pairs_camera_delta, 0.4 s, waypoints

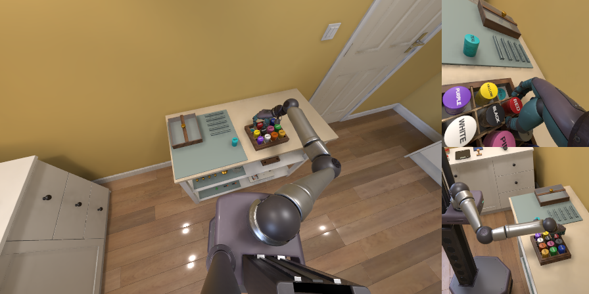R 256 -144 969, -1 52 86, -88 -41 24, 46, tips 14 16 124, 23 77 126, 5 76 126, -10 41 59, -22 39 53. Base. Camera 813, 0 -51 -86

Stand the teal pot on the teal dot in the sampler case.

position x=-3 y=-11 z=-22 grip=-2 thumb thumb_x=+1 thumb_y=+1 thumb_z=+0 index index_x=+0 index_y=+0 index_z=+0 middle middle_x=+2 middle_y=+1 middle_z=+0 ring ring_x=+0 ring_y=+0 ring_z=+3 little little_x=+0 little_y=+0 little_z=+4 | base forward=+0 left=+0 turn_left=+0.0
